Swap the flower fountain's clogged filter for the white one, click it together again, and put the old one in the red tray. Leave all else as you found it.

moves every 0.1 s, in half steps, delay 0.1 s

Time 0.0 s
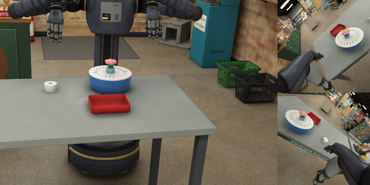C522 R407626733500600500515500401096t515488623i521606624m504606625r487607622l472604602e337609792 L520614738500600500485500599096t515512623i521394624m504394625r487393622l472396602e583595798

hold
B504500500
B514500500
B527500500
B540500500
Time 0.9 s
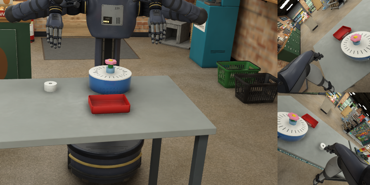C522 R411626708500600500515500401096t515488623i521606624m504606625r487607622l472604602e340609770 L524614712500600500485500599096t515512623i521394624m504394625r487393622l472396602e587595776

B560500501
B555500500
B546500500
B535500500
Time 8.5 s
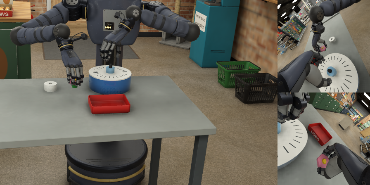C522 R440653654500600501558500418043t516519624i521576626m504577626r488569622l472571609e363624719 L476631684500600500578500563062t515492624i521414625m504415625r488414622l473412609e570605721

hold
hold
hold
R502512500t502539486i499477494m501485496 L500516500t500495500i500505500m500504500r500504500l500505500
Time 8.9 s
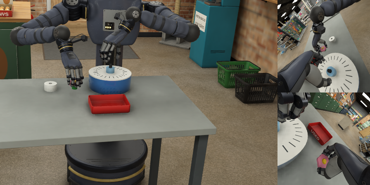C522 R440654654500600500557499418043t516519624i521576626m504577626r488569622l472571609e362625719 L476632684500600500578500563062t515492624i521414625m504415625r488414622l473412609e570605721

R502526500t501532490i499480495m501487496 L500532500i500506500m500505500r500505500l500506500
R500532500t500528492i499483496m501489497 L500546500t500495500m500505500r500505500l500506500
R500528500t501525494i499485497 L500552500t500496500i500505500m500505500r500505500l500506500
R500522502t501523495i499486497m500490497 L500544502t500496500i500505500m500505500r500505500l500506500
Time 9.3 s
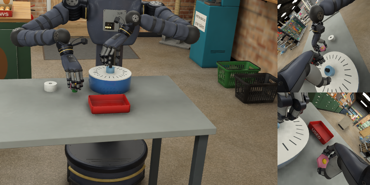C522 R440658654501600500557500418044t514518624i522576625m504578626r488569622l472571609e362626720 L476638684500600500578500563053t515487624i521420625m504420625r488418622l473418609e570609722

R500514502t502521496m500490498 L502532502t500496500m500505500r500505500l500506500
R500508500t502520496i499487498m500491498 Lt500496500i500504500m500505500r500505500l500506500
Ri499489498 L500504500t500496500i500504500m500505500r500505500l500506500
Rt502520496m501492498 Lt500496500i500504500m500505500r500505500l500505500
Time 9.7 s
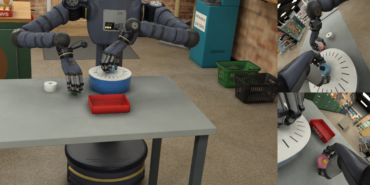C522 R440661654501600500557499418045t514517624i521575625m504577625r488569622l472571609e362627721 L476645684500600500578500563043t515483624i521425625m504426625r488425622l473426609e571613723

Lt500496500i500504500m500505500r500505500l500505500
Rt502519496 Lt500496500i500504500m500499500r500505500l500505500
Rt502518497i499490499m500493499 Lt500499500i500504500r500505500l500505500
R500502500t501509499i499495499m500497499 Li500499500m500502499l500501500
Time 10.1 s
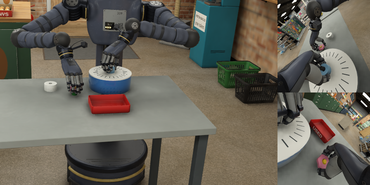C522 R440661654501600500557499418045t514517624i521576625m504577625r488569622l472571609e362627721 L476645684500600500578501563035t515479624i521429625m504429626r488431622l473432609e571613723

R500500500t500499500i500501500m500501500 Lt500492498i500502499m500504499l500499500
Rt500498500i500501500m500502500r500502500l500502500 Lt501485497i500506499m500506499
Rt500497500i500503500m500503500r500504500l500504500 Lt501482496i500508498m500505499
Rt500497500i500504500m500504500r500505500l500505500 L500486500t501484497m500506499
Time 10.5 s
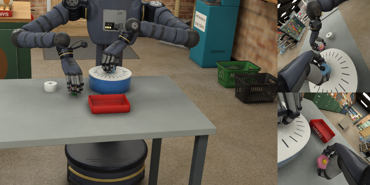C522 R440661654500600500557500418049t514515624i521577626m504579626r488570622l472572609e362627721 L476645684500600500578500563033t515477624i521430625m504430625r488434622l473433609e571613723

Rt500492500i500508500m500508500r500513500l500513500 L500468500t501484496i500509498m500507498r500501500l500501500
Rt500485500i500515500m500515500r500521500l500518499 L500450500
Rt501484500i500516500m500515500r500521500l501517497 L500442500
Rt501489500r500514499 L508444502
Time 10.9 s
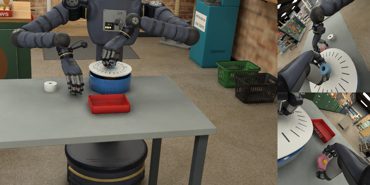C522 R440661654500600500557500418072t514503625i521590626m504591626r488588622l472590609e362627721 L476638684500600500578501563032t516476624i521430625m504430625r488435622l472434609e570610722

Rl500506498 L519450506
R502486502t500499500r500502500 L546462513e539478522
R503464505 L580478520e563486543
R521446516 L601490526e580498562
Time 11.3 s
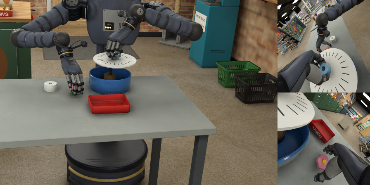C522 R440659654501600500557499418087t515496624i521597626m504598626r488598621l472597606e362627721 L483629685500600500578501563032t516476624i521430625m504430625r488435622l472434609e574604724

R548438536500498502500 L607494527e582500573
R566436550500496502500 L607496527e578502580
R570440557502494500500 L607498527
R574444559 L605498527
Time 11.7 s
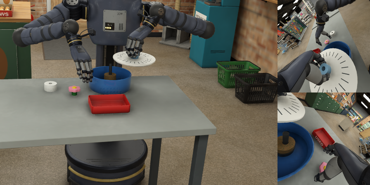C522 R451646663500600499559500419087t515496624i521597626m504598626r488598622l472598605e366625716 L506628691499600499578501563032t516477624i521430625m504430625r488435622l472434609e591604739

R576448560500496500500e551482457 L603498526
R576450560500494500500 L589500524
R576454560 L570500518
R565468553502496500500 L545500511
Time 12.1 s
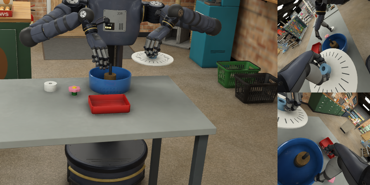C522 R467635675500600500561500421087t515496624i521597626m504598626r488598622l472598605e377621707 L527628697499600499578501563032t516477624i521430625m504430625r488435622l472434609e603604758

R551482541 L524500505
R534494525 L510500502
R516504513 L504500501500500498500
R505506505 L500498500
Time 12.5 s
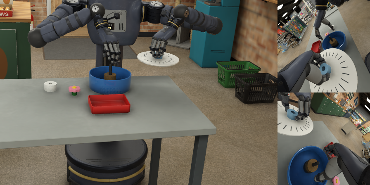C522 R477632683500600500562500422087t515496624i521597626m504598626r488598622l472598605e389619700 L532628698499600500578501563032t516477624i521430625m504430625r488435622l472434609e606604765

R502504502
hold
hold
R498504500t500501500l500503499
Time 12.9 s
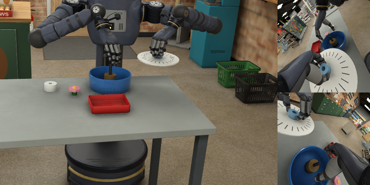C522 R477633684500600500563500422087t515496624i521597626m504598626r488598622l472598605e389620700 L532628698500600500578500563032t516477624i521430625m504430625r488435622l472434609e605604764

R498524500t500505500i500496500m500496500r500496500l501500500
R500550500l500499501
R500576500t500504500i500496500m500495500r500496500l500496502
R498590502t500504500i500496500m500495500r500495500l500496502
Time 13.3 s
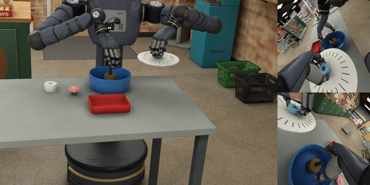C522 R477640684500600500563500422079t515500624i521593626m504594626r488594622l472598606e388623702 L532628698500600500578500563032t516477624i521430625m504430625r488435622l472434609e605604764

R498576502t500505500i500496500m500495500
R500552502i500496500m500495500r500495500l500496502
R500526500t500504500i500496500m500495500r500495500l500496502
Rt500504500i500496500m500495500r500495500l500496501
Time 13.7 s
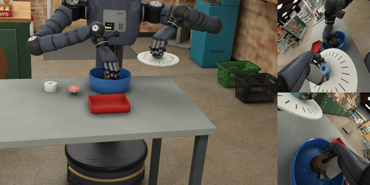C522 R477654684500600501563501422069t515505624i521589626m504588626r488589622l472593608e385631707 L532628698500600500578500563032t516477624i521430625m504430625r488435622l472434609e605604764

R500500500t500504500i500496500m500495500r500495500l500496501
Rt500504500i500496500m500495500r500495500l500496500
Rt500504500i500496500m500495500r500495500l499499499
Rt500504500i500496500m500495500r500495500l499501499
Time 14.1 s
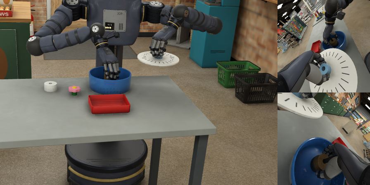C522 R477655684500600500563500422059t515510624i521584626m504582626r488582622l473584611e385632707 L532628698500600500578500563032t516477624i521430625m504430625r488435622l472434609e605604764

Rt500504500i500495500m500495500r500495500l499503498
Rt500499500i500495500m500495500r500495500l499503498
Ri500495500m500499500r500495500l499503498
Ri500495500r500495500l499508498
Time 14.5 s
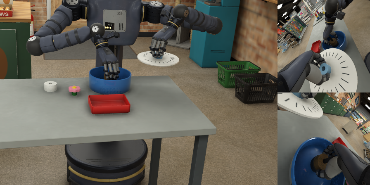C522 R477655684500600500563500422053t515511625i521578626m504578626r488576622l473583611e385632707 L532628698500600500578500563032t516477624i521430625m504430625r488435622l472434609e605604764

Rt500508500m500497499
Rt501521497i500491498m500494498l499506498
Rt502532493i499484496m500490497l500501500 Lt500485497i499510498m500508497
Rt502533492i499483496m500490497l500499500
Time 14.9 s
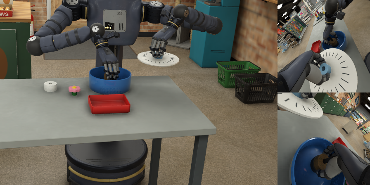C522 R477655684500600500563501422050t515513624i521577625m504577625r488572622l472589609e385632707 L532628698500600500578500563032t516477624i521430625m504430625r488435622l472434609e605604764

Rt502533492i499480496m500487497r500498500l500498501
hold
hold
Rt502533492l500501500
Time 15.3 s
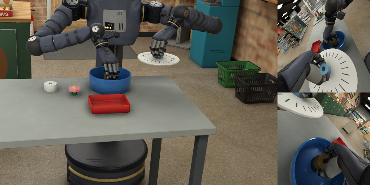C522 R477655684500600500563500422048t515514624i521577625m503577625r488570622l472588610e385632707 L532628698500600500578500563032t515477624i520430625m504430625r488435622l472434609e605604764

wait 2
R500478500
R500454500
R500432500
R500422500e513456476
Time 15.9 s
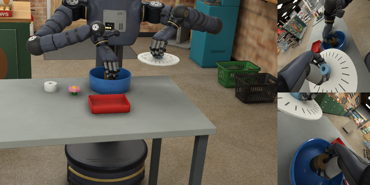C522 R477651684500600501563501422048t515514624i521577626m503577626r488570622l472588610e386630706 L532628697500600500578500563032t515477624i520430625m504430625r488435622l472434609e605604764

R500412500
R501414496498502500500
R501434474498510500500
R501456445500520500500
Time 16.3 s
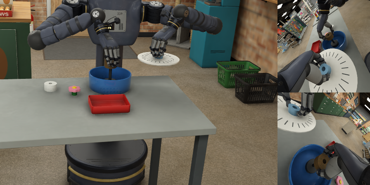C522 R477636683500600500562500422048t516513625i521576626m503576626r488570622l472588610e389622701 L532628698500600500578500563032t515477624i520430625m504430625r488435622l472434609e605604764

R501486431502530500500
R502508429500536500500t500534492m501488497
R501514433500536500500
R500514439500536500500
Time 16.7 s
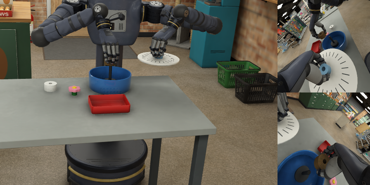C522 R478631670500600500545500411048t515514625i521576626m503577626r488570622l472588610e394618698 L532628698500600500578500563032t515477624i520430625m504430625r488435622l472434609e605604764

R501514443500536502500
R501516445498536502500
R501516445498536500500
R501516445498536500500
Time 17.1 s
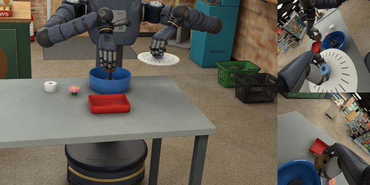C522 R478634657500600500520500402048t514514624i521576626m504577626r488570622l472588610e400617697 L532628698500600500578500563032t515477624i520430625m504430625r488435622l472434609e605604764

R501516445500538500500t503533492
R503516445500538500500e538492493
R503518445498536500500e536492495
R501522443498536502500e544496496
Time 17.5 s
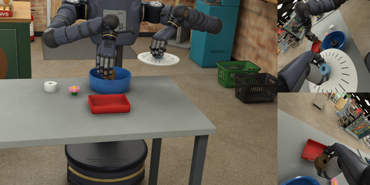C522 R478637645500600501492501400048t514514624i521576626m504577626r488570622l472588610e408617695 L532628698500600500578500563032t515477624i520430625m504430625r488435622l472434609e605604764

R500526439500536500500e549496497
R502530437500534500500e551494500
R503530445498526500500e547494499
R502528460498520502500e536498503
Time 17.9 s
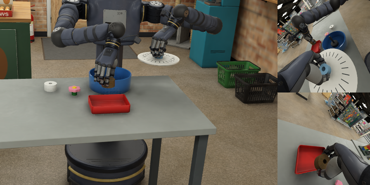C522 R478643632500600501466501406048t514514624i521576626m504577626r488570622l472588610e419615694 L532628698500600500578500563032t515477624i520430625m504430625r488435622l472434609e605604764

R501522476498512500500t504533492e522502502
R498514489498506500500e512504500
R498506498e502502500
hold
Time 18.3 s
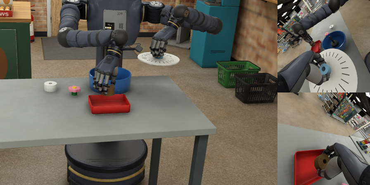C522 R479648626500600500457500410048t515514624i521576626m504577626r488570622l472588610e425615695 L532628698500600500578500563032t515477624i520430625m504430625r488435622l472434609e605604764

R500500502500500500500
hold
R500504500t503531493i499483497m501488497
R502522502t502526495i499486497m501490497
R503542505t502522496i499488498
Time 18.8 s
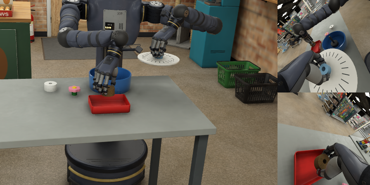C522 R479648626500600500456500410048t515514624i521576626m504577626r488570622l472588610e425615695 L532628698500600500578500563032t515477624i520430625m504430625r488435622l472434609e605604764

R502554502t501520497i500489498m500491498l500502499
R500556500t501518497m500492498
R500544500t500517497
R500526500t500516498i499490498
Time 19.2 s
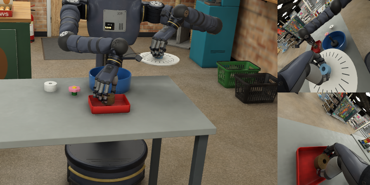C522 R479659626500600500456500410049t515513624i521577626m504577626r488570622l473587610e425621696 L532628698500600500578500563032t515477624i520430625m504430625r488435622l472434609e605604764

R500510500t500516498m501493498
R500502502i499491499
R500502502t501516498
Rt501515498i500492499m500494499
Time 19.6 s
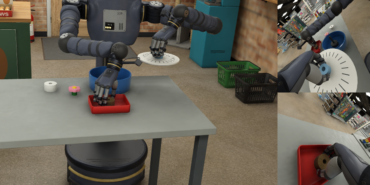C522 R479662626500600500456500410049t515512624i521576625m504577625r488570622l473586610e425622697 L532628698500600500578500563032t515477624i520430625m504430625r488435622l472434609e605604764

R500510500t500511499i500494499m500495499l500503499
R500508500t500504500i500498500m500498500l500501500
Rt500499500i500501500m500501500r500501500
R500506500t500498500i500502500m500502500r500503500l500502499
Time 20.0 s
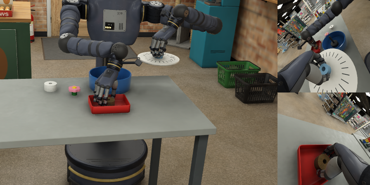C522 R479662626500600499456500410051t515511624i521577626m504577625r488570622l473587610e425622697 L532628698500600500578500563032t515477624i520430625m504430625r488435622l472434609e605604764

R500504500t500497500i500504500m500504500r500504500l500503499
Rt500496500i500505500m500504500r500505500l500505499
R500494502t500490500i500513500m500512500r500517500l499512496
R500476502t500490500i500514500m500514500r500519500
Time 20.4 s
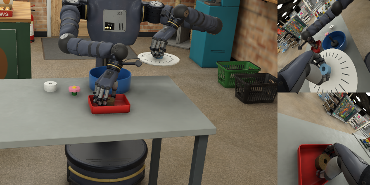C522 R479663626500600500456500410059t515507624i521582626m504581625r488576622l473590609e425623697 L532628698500600500578500563032t515477624i520430625m504430625r488435622l472434609e605604764

R493458503500498500500t500493500r500516500l499509496e487478491
R464456517500488500500l500503499e440486492
R434462536500478500500l500499500
R418472545500470500500l500496502
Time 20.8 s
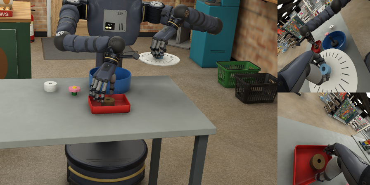C522 R475655628500600500462499408081t515499624i521594626m504594625r488594622l472600605e420620696 L532628698500600500578500563032t515477624i520430625m504430625r488435622l472434609e605604764

R418478545500466500500
R426484543502464500500
R433486540502462500500
R436488536502462500500
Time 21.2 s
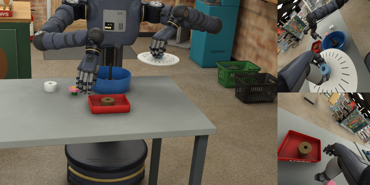C522 R458651638500600499486499401081t515499624i521594626m504594625r488594622l472596607e395622699 L532628698500600500578500563032t515477624i520430625m504430625r488435622l472434609e605604764

R436488536502464500500
R436490536502464498500
R438490535500464498500e415486549
R438490535500464500500e421478550
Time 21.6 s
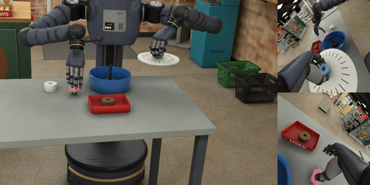C522 R444649646500600500514500401081t515499624i521594626m504594625r488594622l472596607e375622708 L532628698500600500578500563032t515477624i520430625m504430625r488435622l472434609e605604764

R436490534500464500500
R433492538500464500500
R429494539502466500500
R424496542502466500500
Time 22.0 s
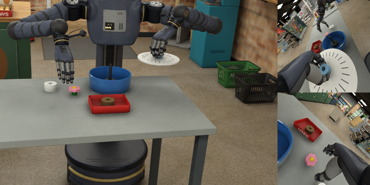C522 R430647653500600499540500408081t515499624i521594626m504594625r488594622l472596607e359618720 L532628698500600500578500563032t515477624i520430625m504430625r488435622l472434609e605604764

R422500544500466498500 Lm501507498
R433504538500474498500
R450508527500484500500
R473510515502490500500
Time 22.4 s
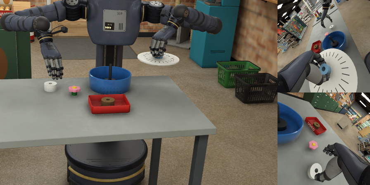C522 R415647662500600500558499419081t515499624i521594626m504594625r488594622l472596607e345611736 L532628698500600500578500563032t515477624i520430625m505430625r488435622l472434609e605604764

R488510508
R496506501500498500500
hold
hold
